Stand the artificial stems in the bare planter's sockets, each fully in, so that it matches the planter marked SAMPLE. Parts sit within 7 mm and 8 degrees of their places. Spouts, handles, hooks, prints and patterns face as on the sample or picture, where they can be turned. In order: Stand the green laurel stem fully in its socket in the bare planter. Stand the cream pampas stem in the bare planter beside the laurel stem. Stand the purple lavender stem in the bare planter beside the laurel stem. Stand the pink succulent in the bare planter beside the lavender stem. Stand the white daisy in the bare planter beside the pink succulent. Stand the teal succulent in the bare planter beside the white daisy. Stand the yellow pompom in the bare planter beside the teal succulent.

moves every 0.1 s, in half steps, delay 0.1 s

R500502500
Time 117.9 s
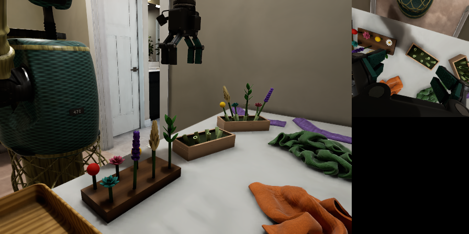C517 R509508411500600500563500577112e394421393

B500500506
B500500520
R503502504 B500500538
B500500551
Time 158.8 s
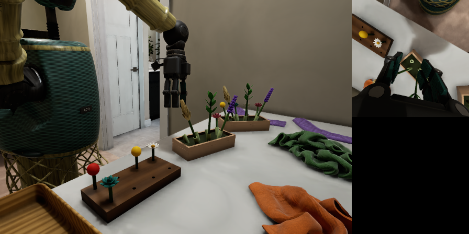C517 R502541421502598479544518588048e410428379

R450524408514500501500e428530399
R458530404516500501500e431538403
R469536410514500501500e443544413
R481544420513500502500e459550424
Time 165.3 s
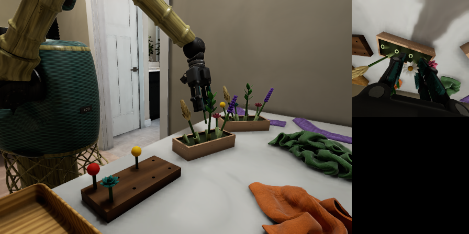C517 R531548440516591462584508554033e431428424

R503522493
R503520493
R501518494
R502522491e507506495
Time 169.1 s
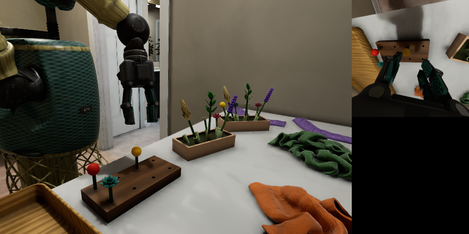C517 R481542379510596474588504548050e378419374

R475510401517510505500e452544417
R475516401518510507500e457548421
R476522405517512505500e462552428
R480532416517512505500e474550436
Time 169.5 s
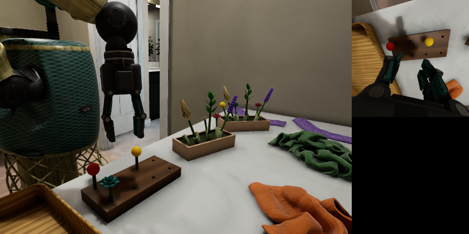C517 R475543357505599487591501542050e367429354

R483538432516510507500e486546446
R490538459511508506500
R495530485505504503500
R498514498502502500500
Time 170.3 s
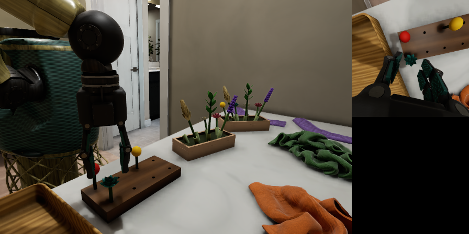C517 R471553341500600500594500534050e364441340

R500500502
R500500502
R501500504
R501500504
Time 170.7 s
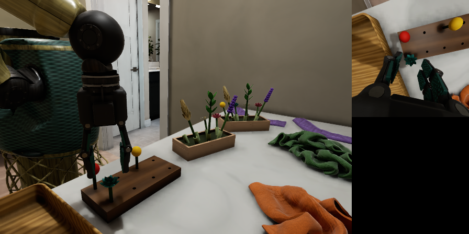C517 R472552341500600500594500534050e364441340

hold
hold
R500514500
R500528500498500502500
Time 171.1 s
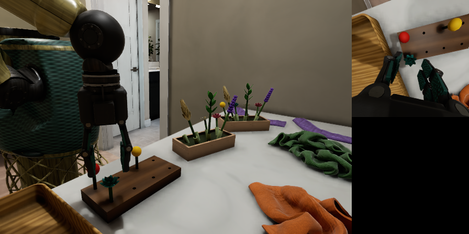C517 R472552341500600500594500534050e364440341

R500544500
R500550500e516514489
R498542500
R498526500
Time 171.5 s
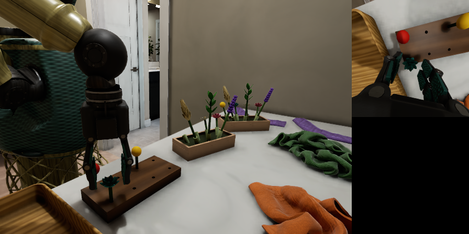C517 R472559341499600499594501534050e369442340

R500512502
hold
hold
R500502500500500500483
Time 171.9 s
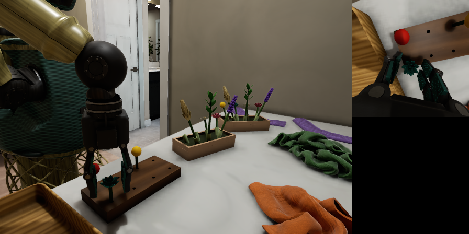C517 R472564341499600499594501534050e370443339

hold
hold
hold
hold
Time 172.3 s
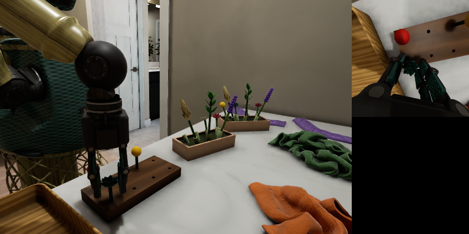C517 R471564341499600499594501534035e370443339

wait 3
R500502500
hold
hold
R500490500
R500476500
R501458504
R502448512498498498500e474484513
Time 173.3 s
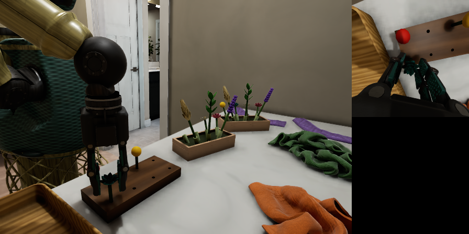C517 R471561341499600499594501534035e369442339

R508442531495496495500
R514442554495494493500
R520446576493494493500e499456547
R521456590493494493500e508456551
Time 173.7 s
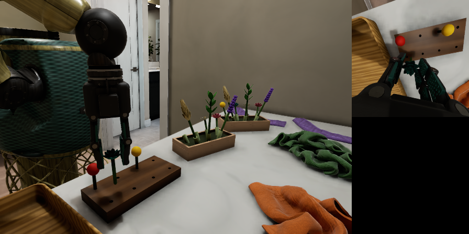C517 R473549347503600497593498536035e365437345

R522466596493494493500e512458555
R522474596493494493500e517462556
R524478595493496493500e521462557
R525482599495496495500e525464560
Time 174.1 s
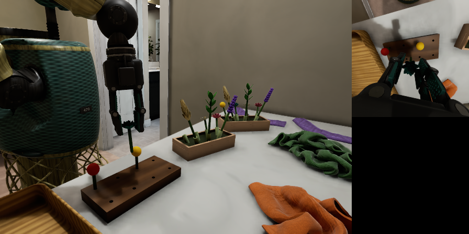C517 R477541365508599491592497540035e368427357

R527486599495494495500e530466562
R530490596493494493500e532468565
R534494595493494493500e537470568
R536496595493494493500e542474572
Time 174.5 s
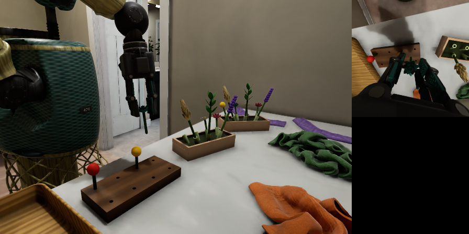C517 R483536390513598485589495544035e376419372

R542500592493494493500e544478573
R545502591493494493500e549482576
R551506588493494493500e553486578
R559510585493494493500e557492579
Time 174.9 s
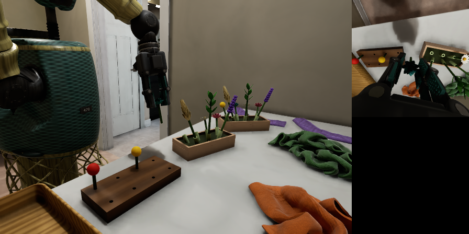C517 R492536410519596479587493549035e387414390

R567518577493494493500e563500578
R572524568492492491500e565506577
R570530550490492492500e564510569
R565534533491494494500
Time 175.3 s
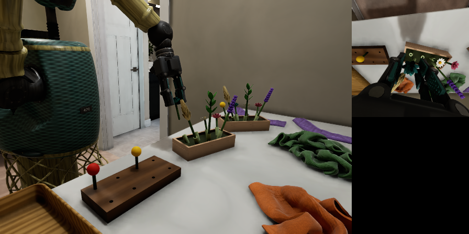C517 R504539426524594475585493553035e402414408

R545532514495496495500
R524526500497498496500
R509512494
hold
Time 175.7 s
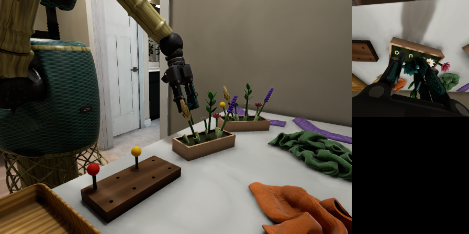C517 R516546432528591470582493556035e412417418

R500502498
hold
hold
R500502500
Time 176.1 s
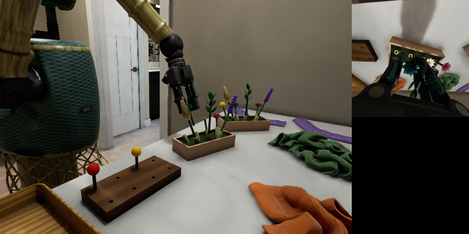C517 R516546432529591470582492556035e412417419

R502508500
R506516497498500500500
R507520495496500501500
R507522493
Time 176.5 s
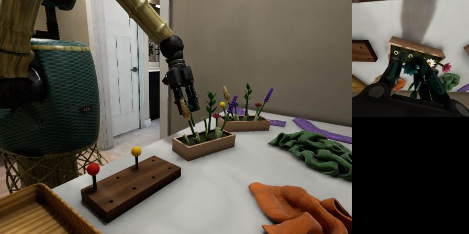C517 R517548432529591470582493556035e414418420

R505522493498502498500
R505520495e509506502
R507520495e511508494
R508526490
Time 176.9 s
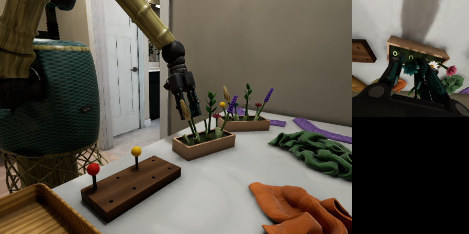C517 R518552430529590468583493556035e417419422

R507526493
R506520497
R504512497
hold
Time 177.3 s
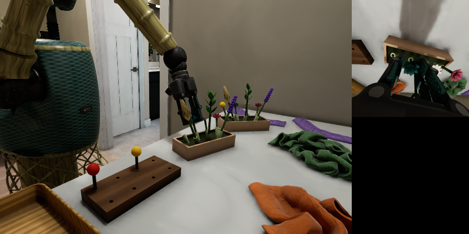C517 R520557429529590468583493556035e420421423

R500504500
hold
hold
R500502500500500500509
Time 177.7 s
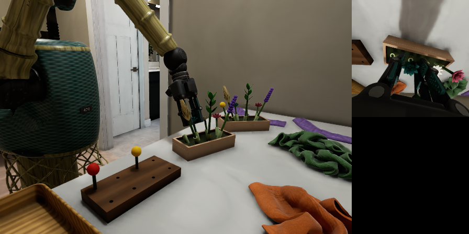C517 R520557428529590468583493556035e421422423

hold
hold
hold
R498496502
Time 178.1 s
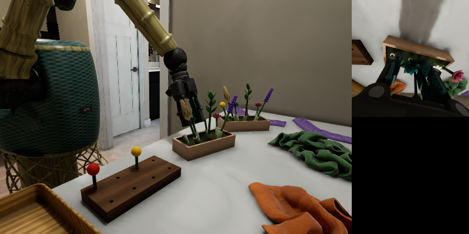C517 R520557428529590468583493556044e421422423

R495486505
R488474510500500502500
R482460513
R471452505505498505500e452480450
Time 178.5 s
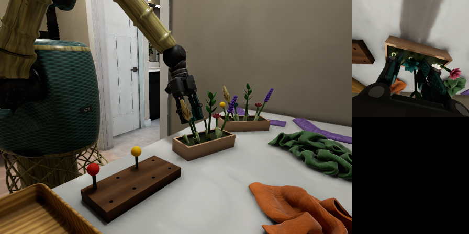C517 R519554430528590468583494556044e418420422

R451454489510498510500e443482413
R437462465514500512495e436488396
R427470448517500513500e429494383
R427478438515500515500e429504379
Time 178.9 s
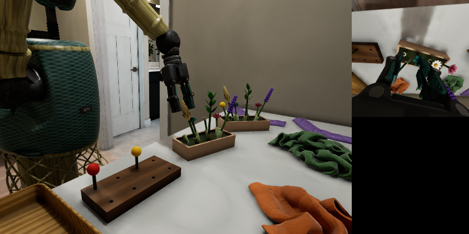C517 R509543427523594474583495556040e407416408

R434484429515500515500e433516380
R438492420515498515500e433524382
R443498415515498515500e439528389
R449504414515500515500e444534398
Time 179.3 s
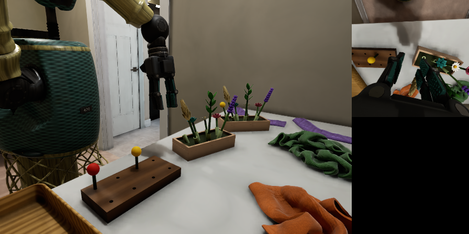C517 R494539412513598486582497557039e392419382

R455510411513500514500e448538406
R460516408510500512500e454540415
R467524409510500510500e461542424
R472536416508500509500e470540438
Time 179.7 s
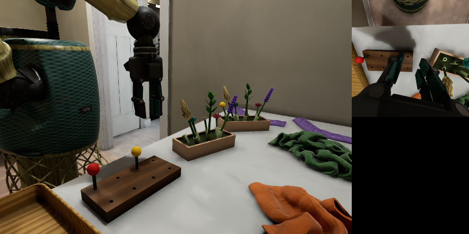C517 R484540392504600496582499557039e381427360

R479546429503500506500e482532457
R487544450
R496536476
R499524494
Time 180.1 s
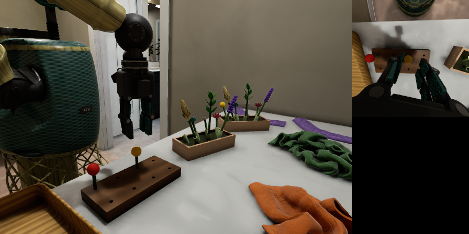C517 R479548376500600500582500557039e377435349

hold
R500502500500500500500
hold
hold
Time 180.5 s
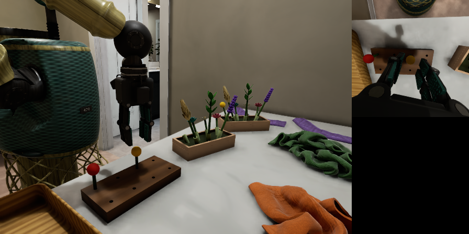C517 R479551375499600500582501557039e378436349

R500516502
R498530502
R498544502e515508495
R500552500e519512492
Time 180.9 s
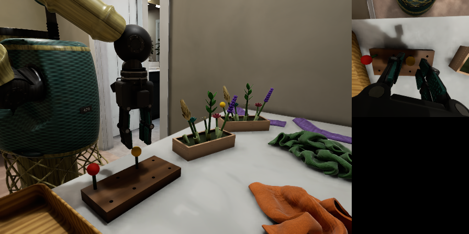C517 R479553375500600500582500557039e379436349

R500544500e517510495
R500528500e508504499
R498514502e502500500
hold
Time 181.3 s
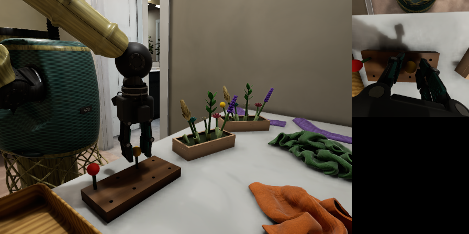C517 R479563375499600500582501557039e384438348

hold
R500502500500500500483
hold
hold
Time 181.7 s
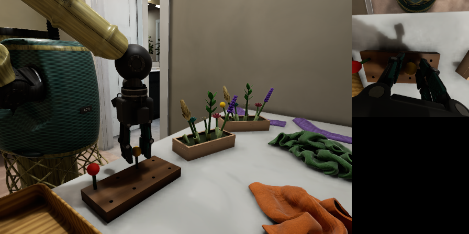C517 R479564375499600500582501557036e384438347

hold
hold
hold
R500488502
R500474502
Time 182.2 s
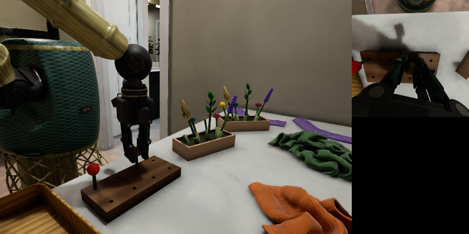C517 R479564375499600500582501557024e384439347

R501456504500500498500
R504444509497500496500e467482510
R512438534494500491500
R522438561493500485500
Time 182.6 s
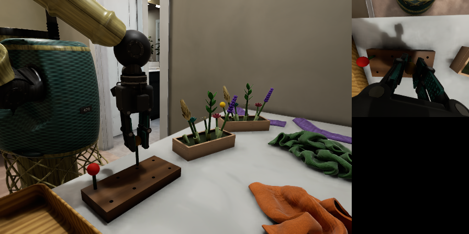C517 R479554376501600499582500557024e379436349

R527446580490502481500e492450565
R529456592490502478500e500448575
R532470596489500476500e508446588
R536480597489500476500e519448600
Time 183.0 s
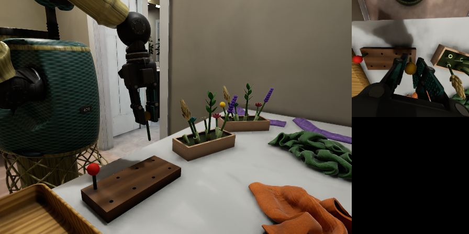C517 R485542393515599492582492556024e378425363

R543492600489500476500e528448617
R546506595489500476500e537452633
R550522580491500475500e546464638
R548534560492500477500e550482607
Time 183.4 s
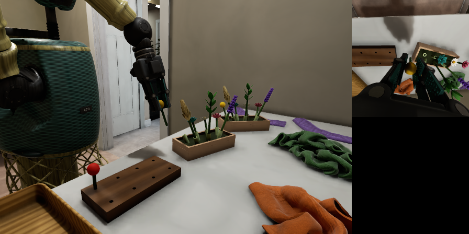C517 R493540414533593484580482557024e385414390

R537536534495500485500e543496567
R525530512499500492500e528500542
Re510500519
R502506500
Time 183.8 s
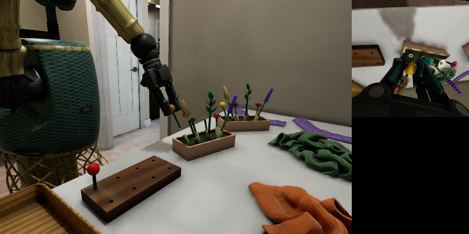C517 R501546423543588480578476558024e395412409

hold
hold
hold
R504510499
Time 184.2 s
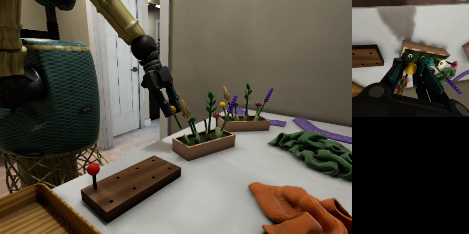C517 R502547423543588480578475558024e396411410

R509518496e512506490
R513522495500500502500e518508488
R511522494e517508495
R507520497
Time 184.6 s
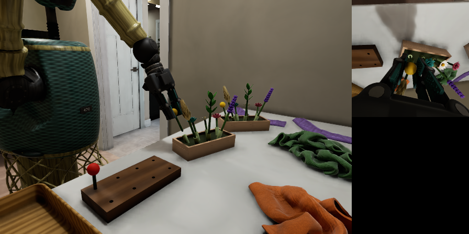C517 R503550422543588480578475558024e399413409

R507520497
R511522494
R513526494
R509524496
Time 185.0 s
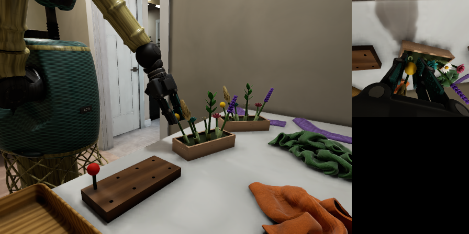C517 R505554421543588480578476558024e404414411

R506518499
hold
hold
R502502500
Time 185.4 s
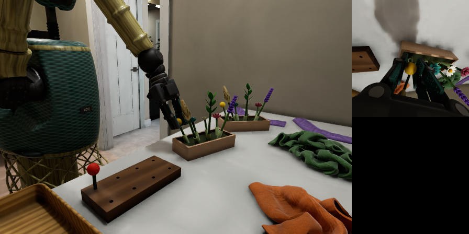C517 R507557420543588480578476558024e407415414

hold
R500502500
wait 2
R500504500
hold
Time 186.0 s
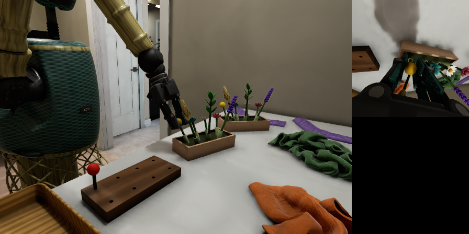C517 R507557420543588480578476558024e407415414

hold
R500504500500500500511
hold
hold
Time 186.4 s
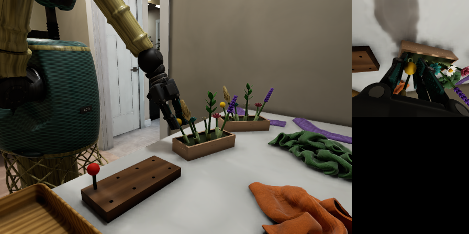C517 R507557420543588480578475558033e407415415

hold
R496496503
R493488503
R485472507e461490465
